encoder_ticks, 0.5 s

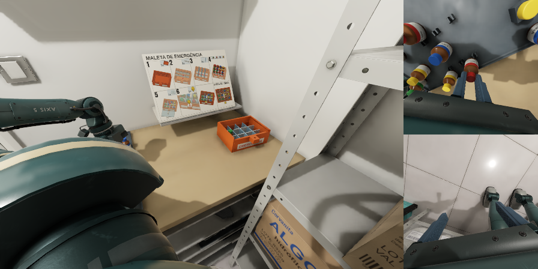R joints -59 4 9 82 -158 26 -39, -104 -300 478, -1 0 -100, -31 95 0, 110. L joints 67 130 -89 109 -64 69 -92, 159 553 915, 13 -25 -96, 90 44 0, 20. Torso joints 368. Base. Head 46 35. Camera 91 63 1313, 57 58 -58, 72 -70 0
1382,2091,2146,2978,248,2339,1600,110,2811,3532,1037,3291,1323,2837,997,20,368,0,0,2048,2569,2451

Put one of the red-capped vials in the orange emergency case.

1384,2091,2145,2975,247,2338,1600,110,2775,3527,1262,3303,1381,2973,1136,0,369,0,0,2048,2567,2451
